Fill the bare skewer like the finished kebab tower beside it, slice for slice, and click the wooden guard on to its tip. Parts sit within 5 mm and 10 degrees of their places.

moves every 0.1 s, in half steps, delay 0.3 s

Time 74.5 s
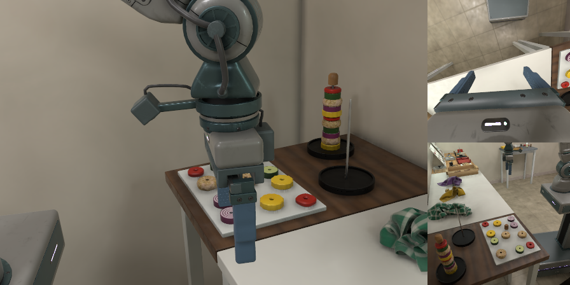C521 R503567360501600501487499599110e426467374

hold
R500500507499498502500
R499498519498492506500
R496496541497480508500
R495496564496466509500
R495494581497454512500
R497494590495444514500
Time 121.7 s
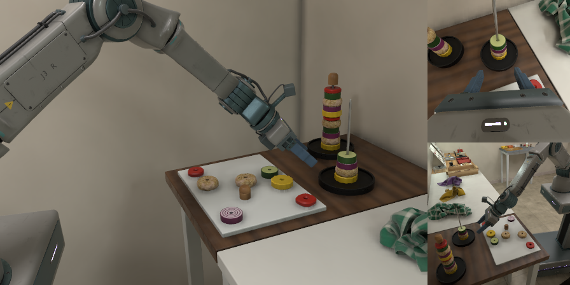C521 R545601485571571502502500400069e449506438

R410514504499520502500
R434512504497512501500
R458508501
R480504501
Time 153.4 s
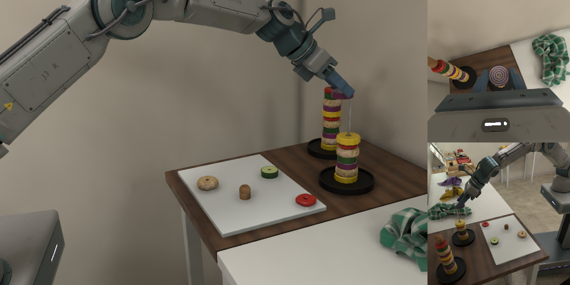C521 R573563486570571509513500401047e463509427

R503514499
R501522498
R498532499
R500544500
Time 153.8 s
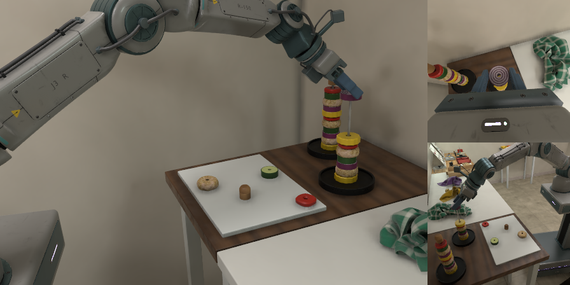C521 R576565486570571509513500401047e465513428

R500558500
R500570500
R497566501
R497556501
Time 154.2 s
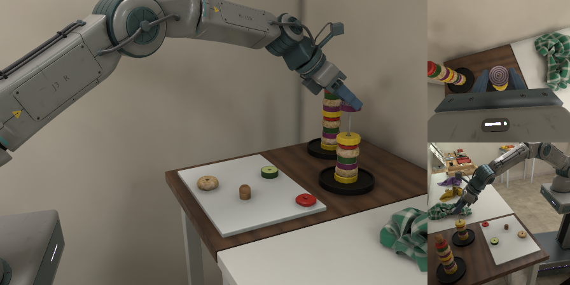C521 R576574486570571509513500401047e465515429

R500538500
R501522498
R499510497
R498502499
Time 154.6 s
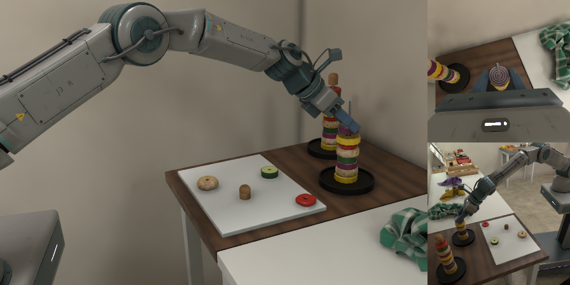C521 R576585486570571509513500401047e466519431

hold
hold
R500502500502500501522
hold
hold
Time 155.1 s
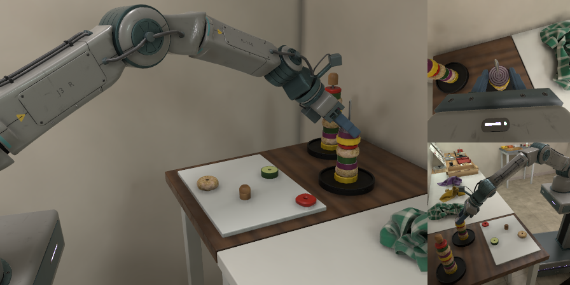C521 R576586486570570509513500401047e466519431

hold
R494498498
R485498497
R467496499
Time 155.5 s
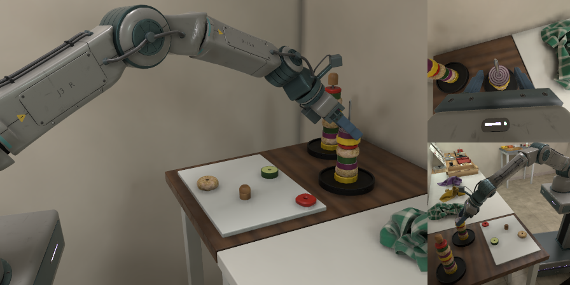C521 R576587486570571510513500401069e466519431

R443498498
R422502497e435442524
R404506495
R396510497499504502500
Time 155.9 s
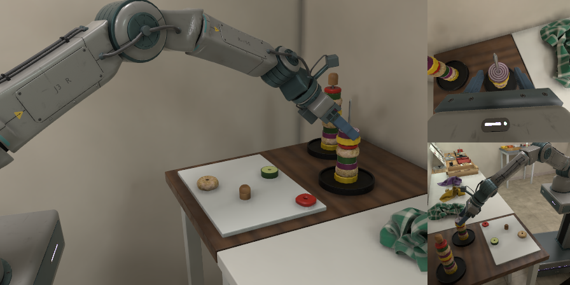C521 R571587486570571510513501401069e461513432

R395514498499510502500
R396516499499516502500
R398518500498522499500
R398520500498524499500
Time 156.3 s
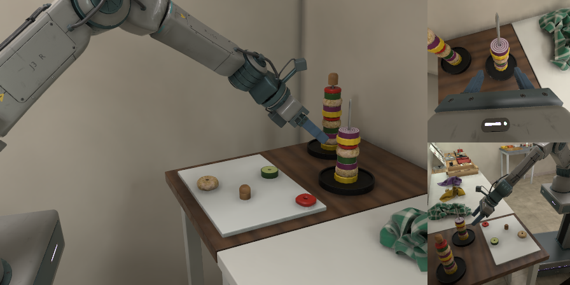C521 R551588485570571509512501401069e444502439

R398524500498526499500
R400524502500526500500
R400526502500526500500e427510532
R400530502499526502500e432514529
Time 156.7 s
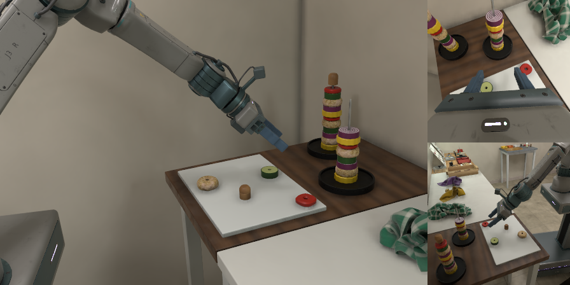C521 R529592485571571498497500400069e426500447

R401532503499524502500
R410532501500520500500
R421530502500514500500
R438526502
